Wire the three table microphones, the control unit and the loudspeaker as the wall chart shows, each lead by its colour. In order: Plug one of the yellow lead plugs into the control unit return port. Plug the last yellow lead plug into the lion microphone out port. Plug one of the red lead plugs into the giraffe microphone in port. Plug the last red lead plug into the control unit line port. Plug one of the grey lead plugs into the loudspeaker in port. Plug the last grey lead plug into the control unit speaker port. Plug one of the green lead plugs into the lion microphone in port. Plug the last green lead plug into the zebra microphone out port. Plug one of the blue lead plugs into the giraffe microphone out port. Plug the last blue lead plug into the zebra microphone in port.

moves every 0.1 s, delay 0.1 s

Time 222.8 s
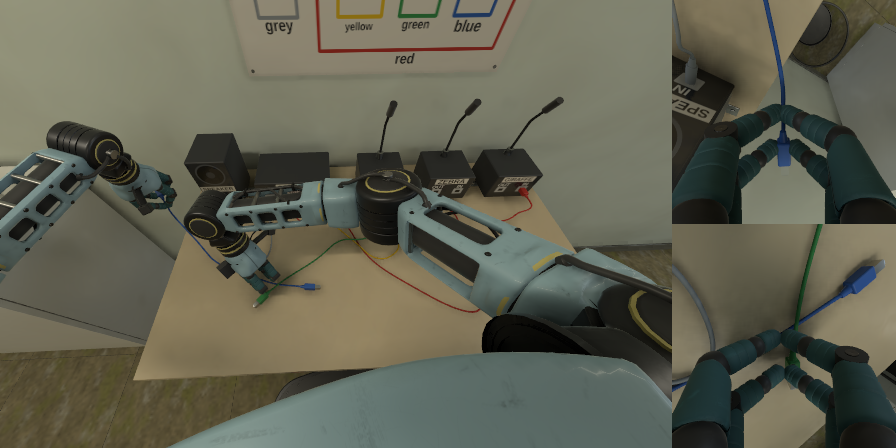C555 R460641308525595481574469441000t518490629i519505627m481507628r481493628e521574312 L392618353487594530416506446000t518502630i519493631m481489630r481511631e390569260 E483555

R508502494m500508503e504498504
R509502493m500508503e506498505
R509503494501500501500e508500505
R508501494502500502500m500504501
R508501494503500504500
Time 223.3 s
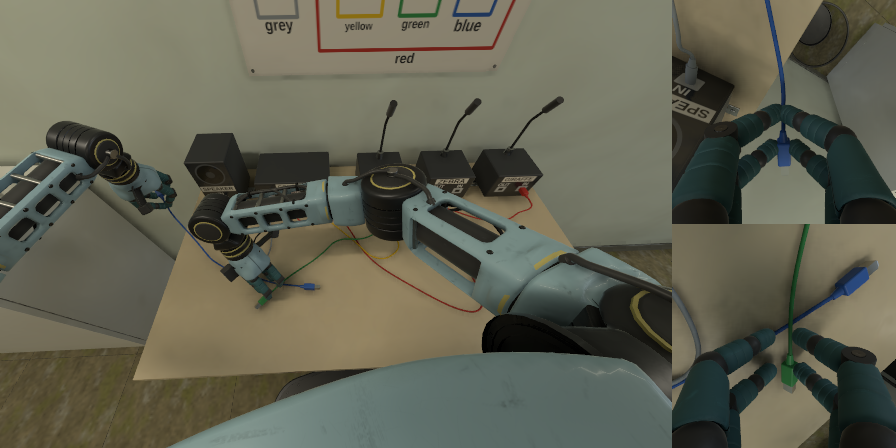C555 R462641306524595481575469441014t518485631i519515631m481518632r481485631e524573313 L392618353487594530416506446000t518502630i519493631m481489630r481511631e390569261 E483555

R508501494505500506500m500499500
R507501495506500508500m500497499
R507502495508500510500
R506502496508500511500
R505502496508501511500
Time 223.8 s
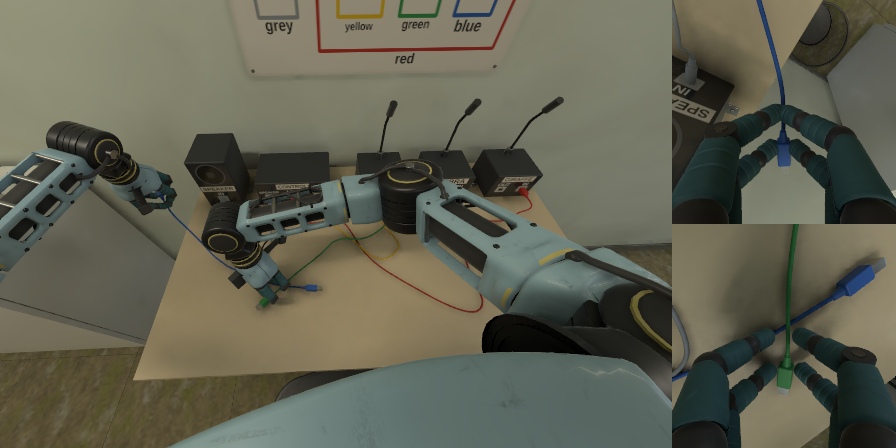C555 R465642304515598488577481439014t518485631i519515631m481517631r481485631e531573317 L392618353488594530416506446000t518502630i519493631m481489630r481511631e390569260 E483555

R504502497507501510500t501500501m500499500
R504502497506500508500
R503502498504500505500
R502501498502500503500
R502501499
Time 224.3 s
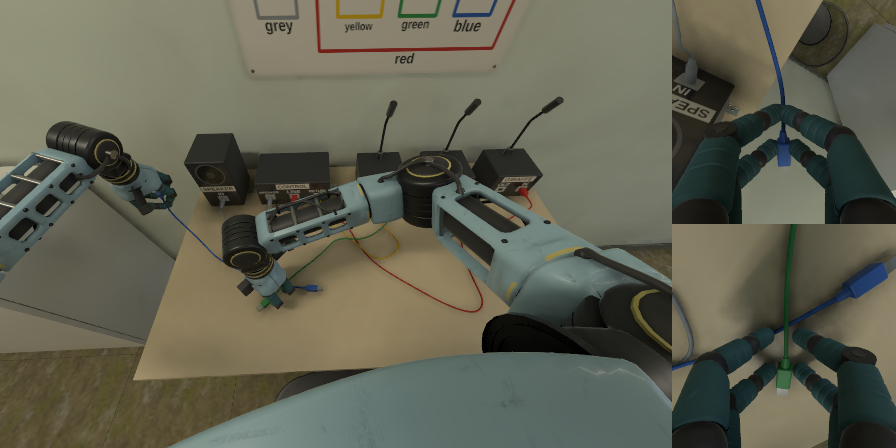C555 R465642303502600499578498438015t519484632i519515631m481516631r481485631e538573320 L392618353488594530416506446000t518502630i519493631m481489630r481511631e390569261 E483555

Rt500507500i500495500m500495500r500505500
Rt500507499
Rt500503499i500494500m500497500r500505500
Rt500500499i500494500m500500499r500500499
Ri500494500
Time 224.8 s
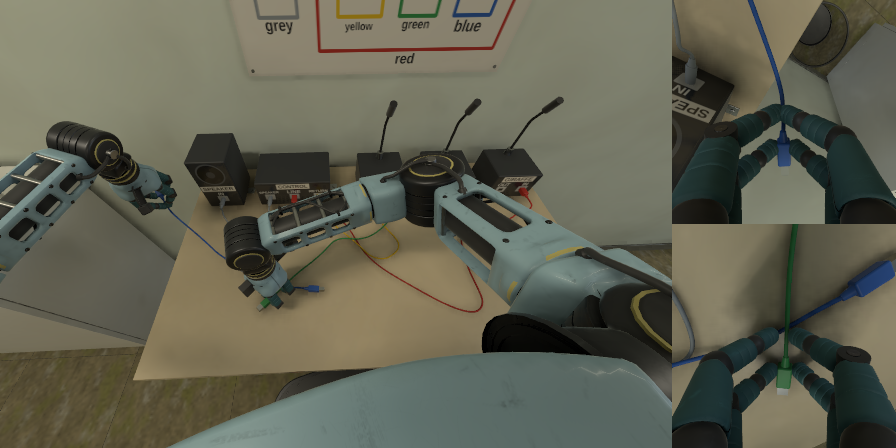C555 R466642303500600500578500438006t519488631i519511631m481515632r481486632e539573320 L392618353487594530416506446000t518502630i519493631m481489630r481511631e390569260 E483555

Ri500494500
Ri500494499
Ri500494499
Rt500506498i500491496m500490497r500510497
Rt500517492i500476484m500473487r500526487
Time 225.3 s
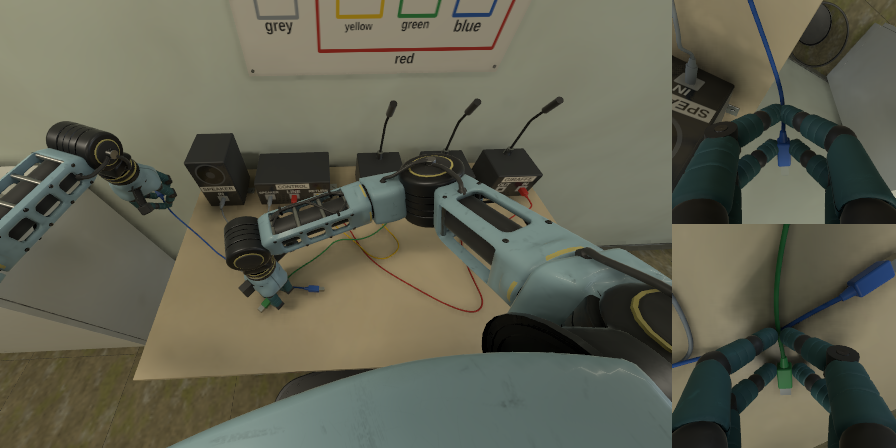C555 R466642303501600500578499438000t519487631i519504631m481515631r481485631e539574320 L392618353487594530416506446000t518502630i519493631m481489630r481511631e390569261 E483555

Rt500527484i500464469m500461473r500539473
Rt500529482i500462465m500459469r500541469
Ri500463466
R501498499t500526484i500464467m500460470
R501496499
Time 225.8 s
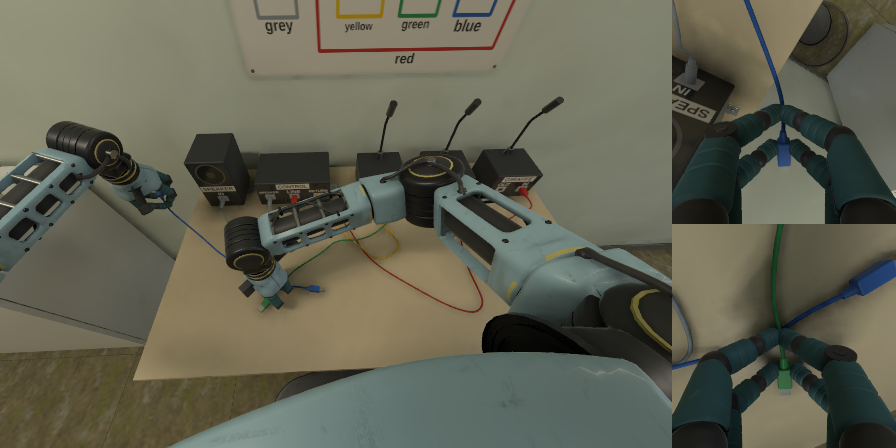C555 R466643303501600499578499438000t519490629i519501630m481512630r481488630e539574320 L392618353487594530416506446000t518502630i519493631m481489630r481511631e390569260 E483555

R501491500
R501485500
R501480500
R501477499
R501483499
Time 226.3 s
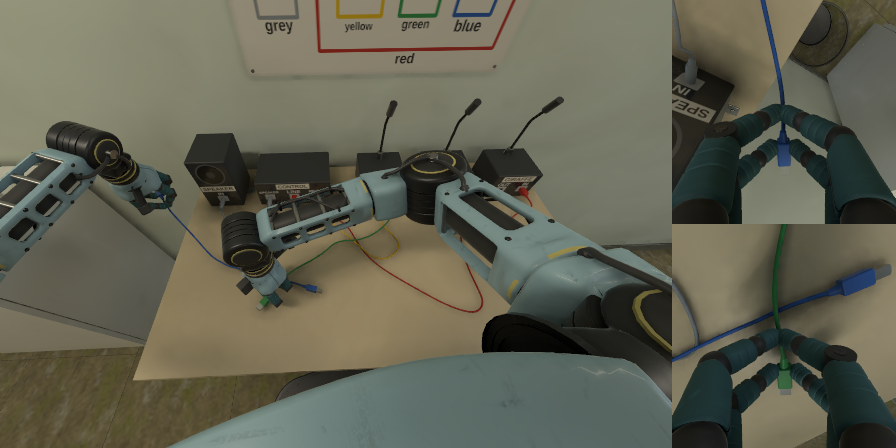C555 R466639303501600499578499438000t519490629i519501630m481512630r481488630e539572320 L392618353487594530416506446000t518502630i519493631m481489630r481511631e390569260 E483555

R501490499
hold
R501499500
hold
R502500500
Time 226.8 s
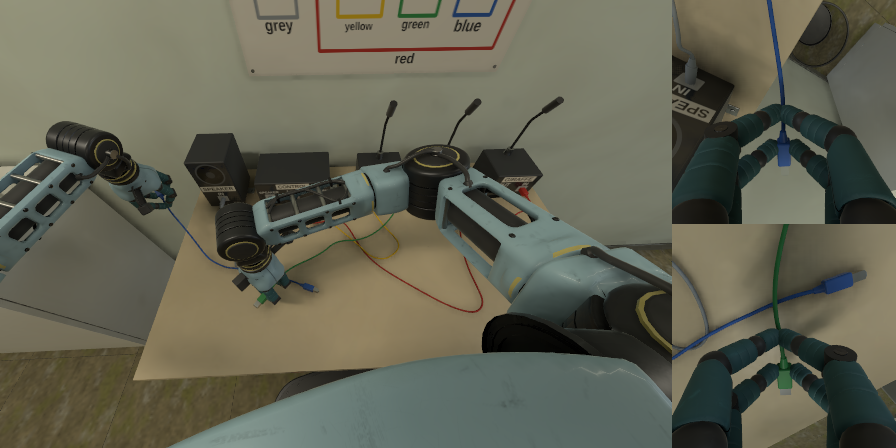C555 R466634303501600499578499438000t519490629i519501630m481512630r481488630e539570321 L392618353487594530416506446000t518502630i519493631m481489630r481511631e390569260 E483555

R508499504501504500500
R516498509503509501500
R526497515504515502500
R533496519505519503500
R537496522505521504500
R538496523505522504500e542494504
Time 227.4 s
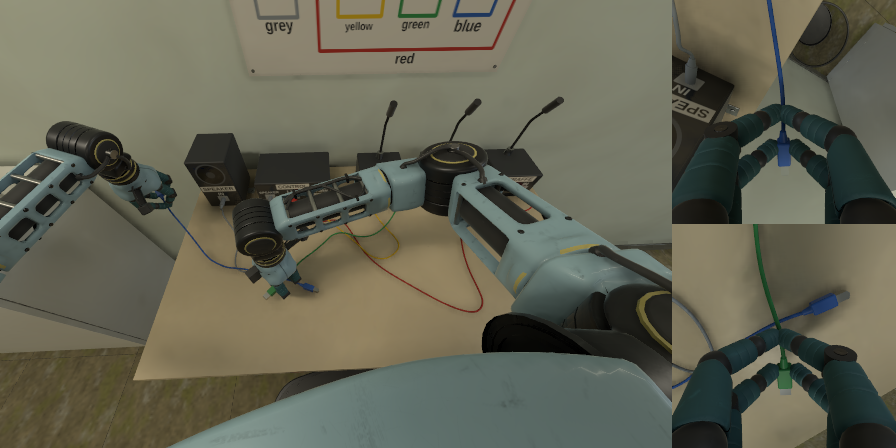C555 R472634308499600503569503427000t519490629i519501630m481512630r481488630e547570323 L392618353488594530416506446000t518502630i519493631m481489630r481511631e390569260 E483555

R539496522505522505500
R539496523505523505500
R539497522505523505500
R538497522505523505500
R537497522505522506500
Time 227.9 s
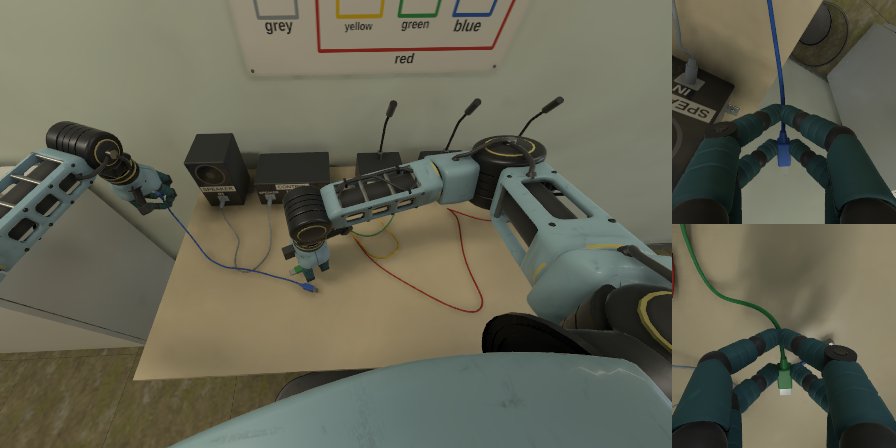C555 R488632318493599512540514410000t519491629i519501630m481512630r481488630e567568323 L392618353488594530416506446000t518502630i519493631m481489630r481511631e390569260 E483555

R537497523504522506500
R537497523504522507500
R537498523504522507500
R537498522504522507500
R536498522503522508500
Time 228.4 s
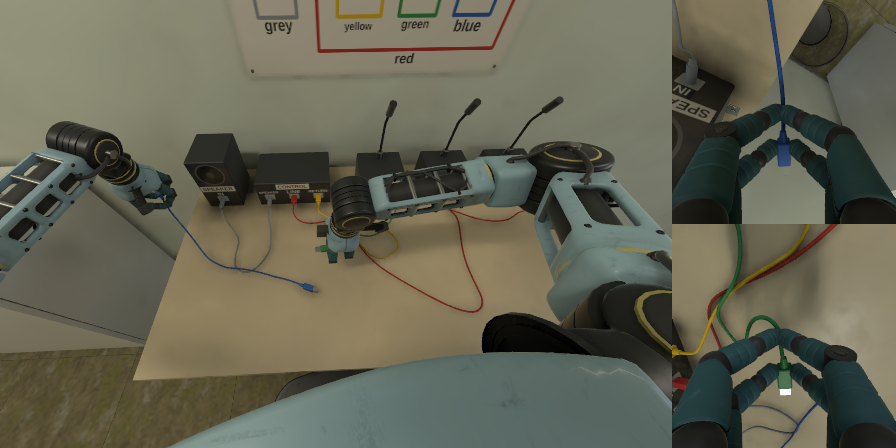C555 R503631328489597521507522403000t519491629i519501630m481512630r481488630e585566318 L392618353487594530416506446000t518502630i519493631m481489630r481511631e390569260 E483555

R535497522503522508500
R536498522502522508500
R537499518500522507500
R538500516498522506500
R539501513496522505500
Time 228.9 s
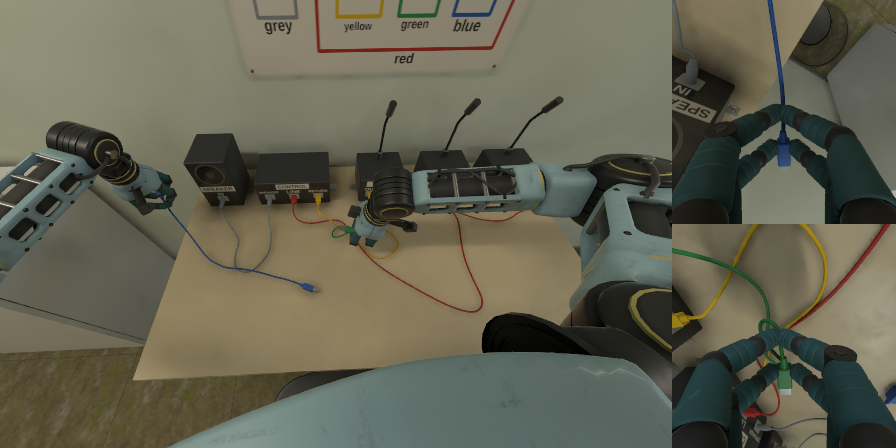C555 R518630338486595528473524407000t519491629i519501630m481512630r481488630e600564308 L392618353487594530416506446000t518502630i519493631m481489630r481511631e390569260 E483555

R540502512494522503500
R540501511493522503500
R540501511492522502500
R539501511492522502500
R539501511493523501500
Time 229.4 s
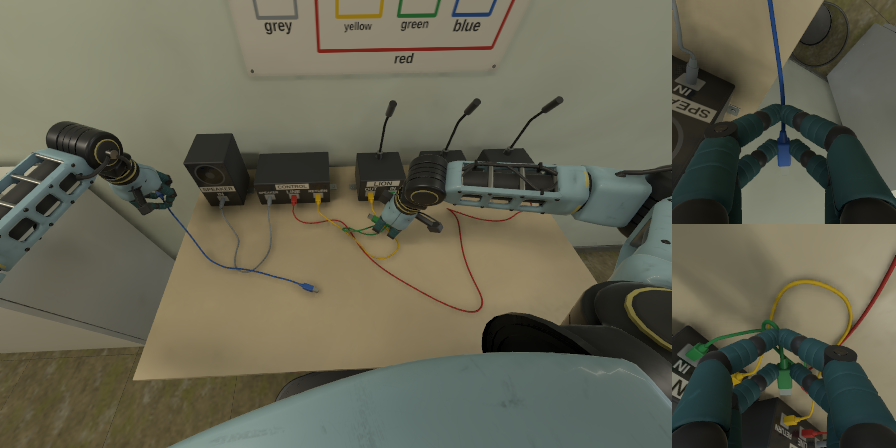C555 R535631343489596524444514419000t519491629i519501630m481512630r481488630e610561300 L392618353487594530416506446000t518502630i519493631m481489630r481511631e389569260 E483555

R539501511493523501500
R539501511493523501500
R539501511493523501500
R539500512494523500500
R538500512494523500500
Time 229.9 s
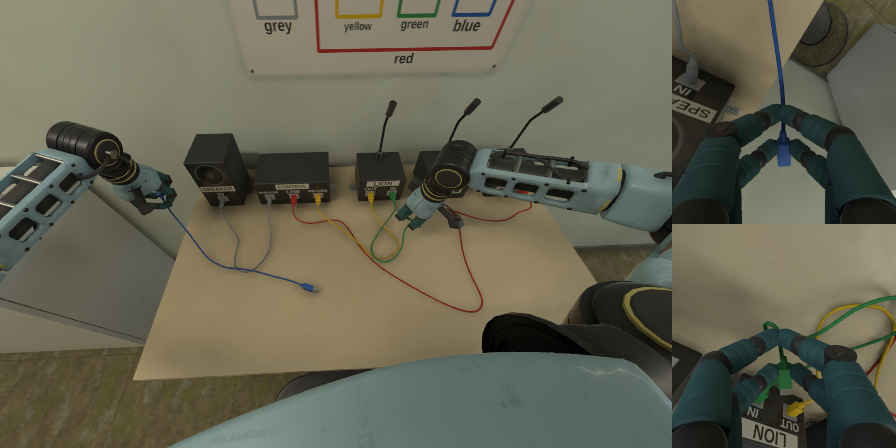C555 R552632348493598516419504441000t519491629i519501630m481512630r481488630e614558294 L392618353487594530416506446000t518502630i519493631m481489630r481511631e389569260 E483555

R538500512494523499500
R538501513495523499500
R537501513495523499500
R533503515496523499500
R528505517496522499500
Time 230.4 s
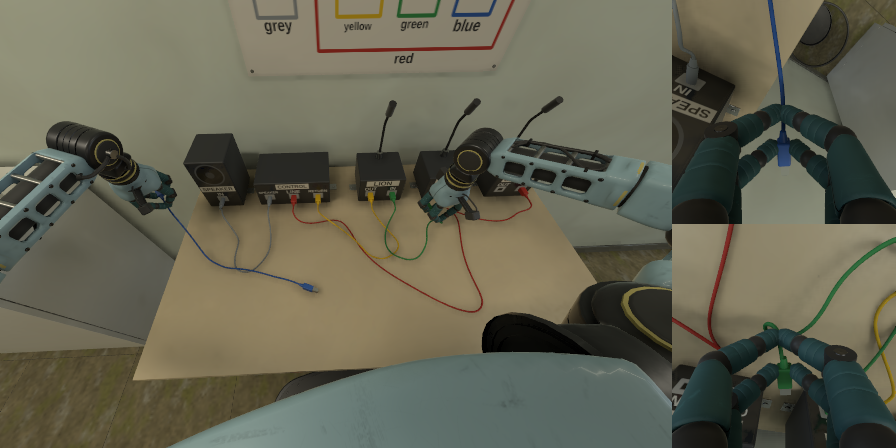C555 R568632354498600509404501471000t519491629i519501630m481512630r481488630e616557291 L392618353487594530416506446000t518502630i519493631m481489630r481511631e389569260 E483555

R518508518497519499500
R509509518499515499500e490503516
R502507512500510499500e492502512
hold
R500500501
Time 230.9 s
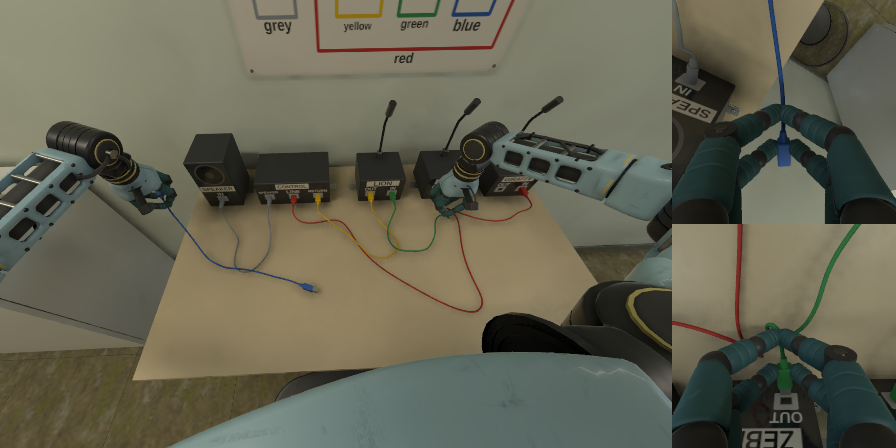C555 R576635361501600505400501497000t519491629i519501630m481512630r481488630e613558295 L392618353487594530416506446000t518502630i519493631m481489630r481511631e389569260 E483555

R500499499501500500500
hold
hold
hold
hold
R500499501499500500500
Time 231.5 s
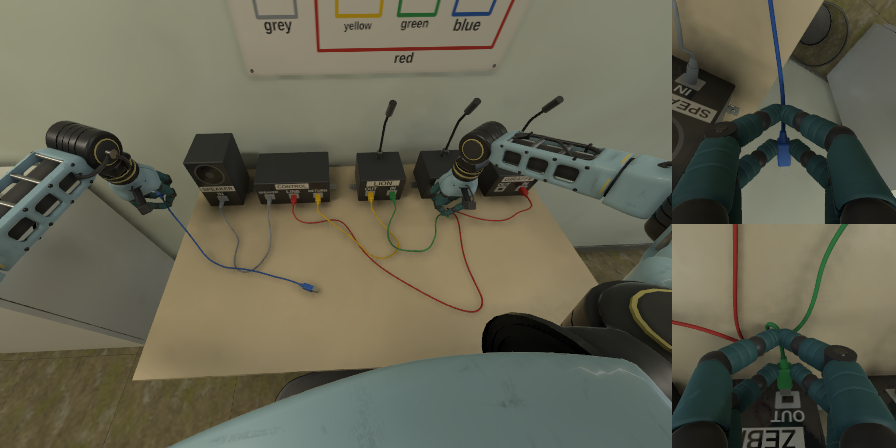C555 R576635362501600505400501499000t519491629i519501630m481512630r481488630e613558296 L392618353487594530416506446000t518502630i519493631m481489630r481511631e389569260 E483555

R500499503
R499499505498500501500
R498499505498500501500
R499499506
R499499506
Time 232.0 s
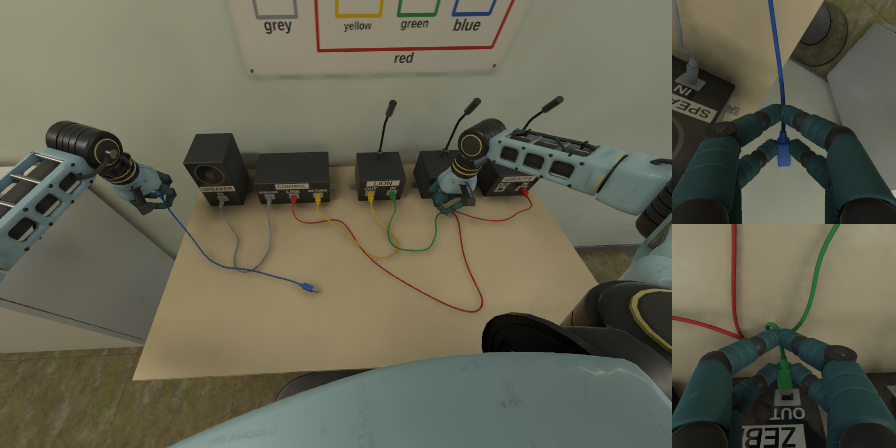C555 R575635364500600503400500499000t519491629i519501630m481512630r481488630e611558297 L392618353487594530416506446000t518502630i519493631m481489630r481511631e389569260 E483555

R500499506
R499499506
R500499508
R499500510
R499500512
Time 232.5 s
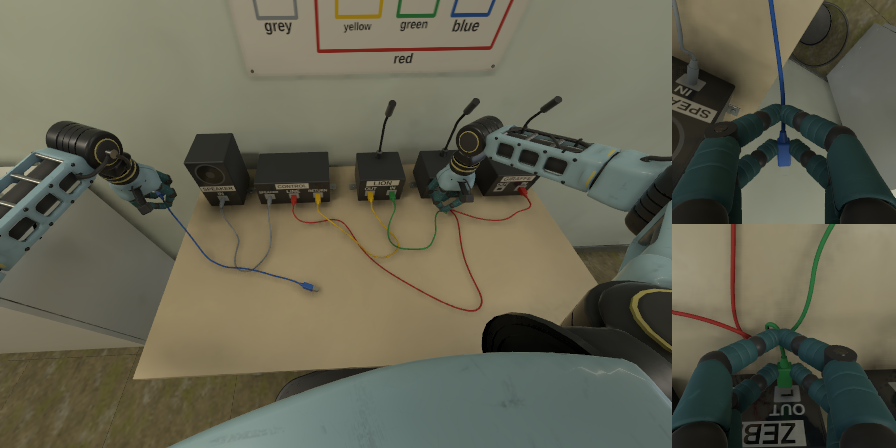C555 R575635366500600502400500499000t519491629i519501630m481512630r481488630e610559300 L392618354487594531416506446000t518502630i519493631m481489630r481511631e389569262 E483555

R500500514
R500500514
R500500514
hold
hold
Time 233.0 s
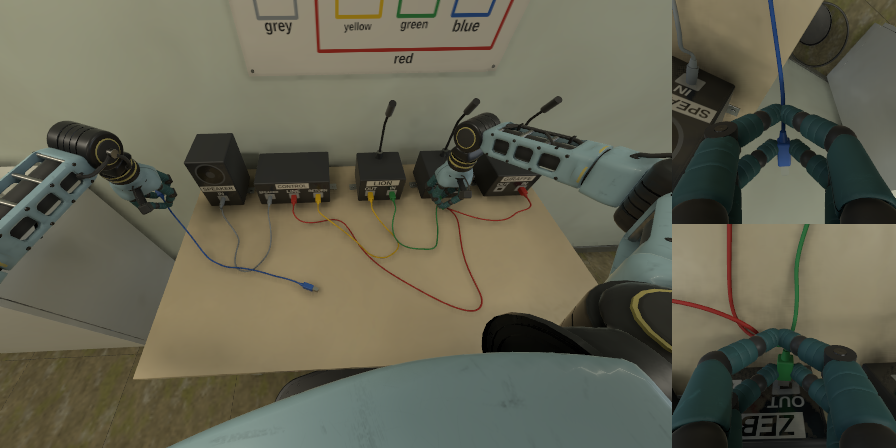C555 R575635369500600501400500499000t519491629i519500629m481512630r481488630e608560302 L392618354487594531416506446000t518502630i519493631m481489630r481511631e390569262 E483555

hold
hold
hold
R500501501500500500500
hold
hold
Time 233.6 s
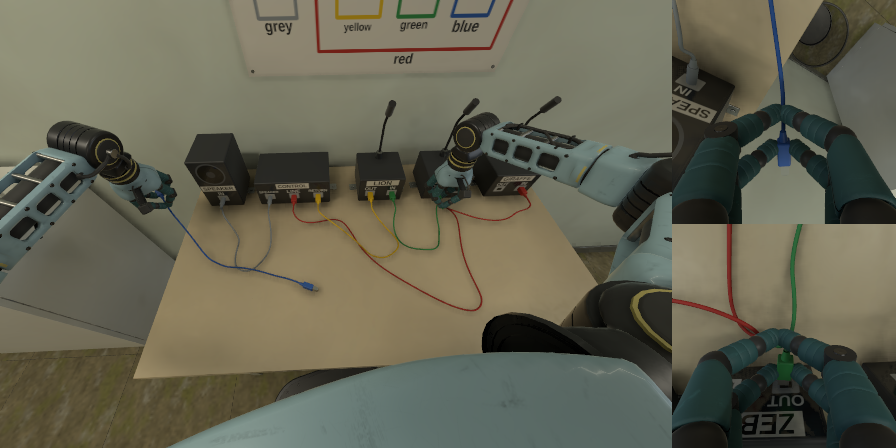C555 R575635369500600502400500499000t519491629i519500629m481512630r481488630e608560303 L392618354487594531416506446000t518502630i519493631m481489630r481511631e390569262 E483555

hold
hold
hold
hold
hold
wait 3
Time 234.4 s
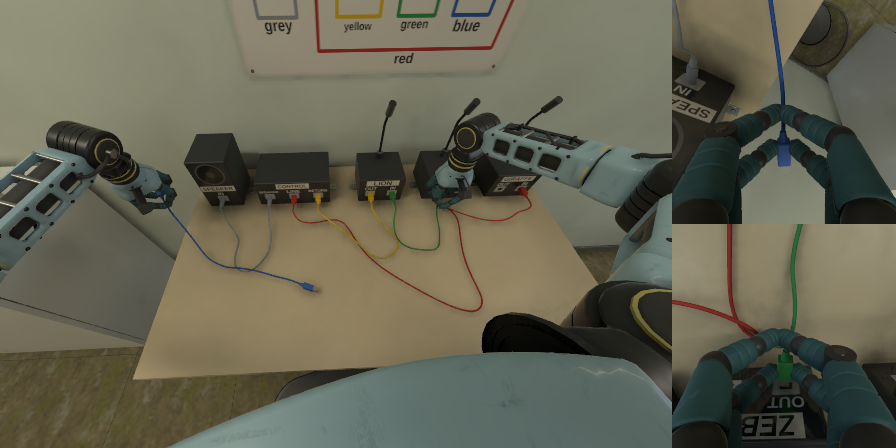C555 R575635368500600501400500499000t519491629i519500629m481512630r481488630e608560302 L392618354487594531416506446000t518502630i519493631m481489630r481511631e390569261 E483555

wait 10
R500500504
R500501506
R499501508
R499501510
R499501512502500501500
R501501501500500500500
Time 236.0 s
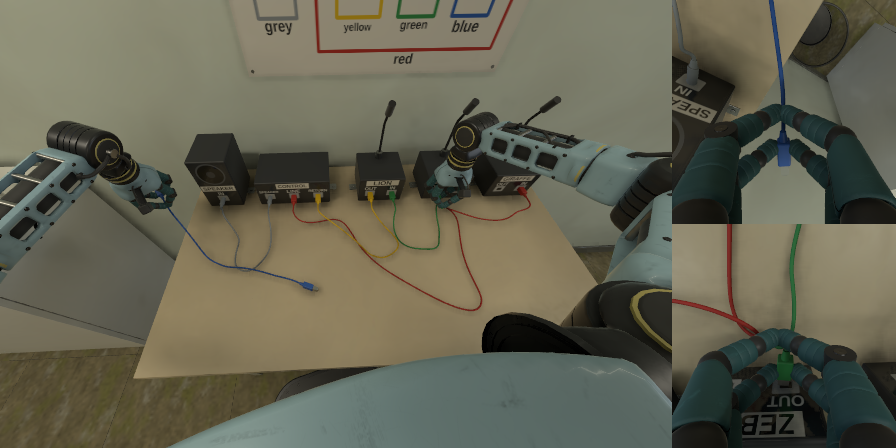C555 R575635370500600501400500499000t519491629i519500629m481512630r481488630e607560304 L392618354487594531416506446000t518502630i519493631m481489630r481511631e390569262 E483555

hold
hold
hold
hold
hold
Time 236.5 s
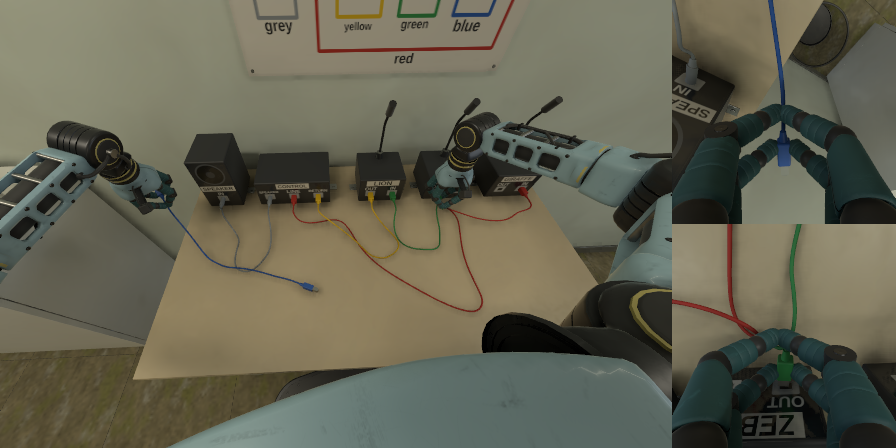C555 R575635368500600501400500499000t519491629i519500629m481512630r481488630e608560302 L392618354487594530416506446000t518502630i519493631m481489630r481511631e390569262 E483555

hold
hold
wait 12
R500501498501500500500
R500501494
R500501490
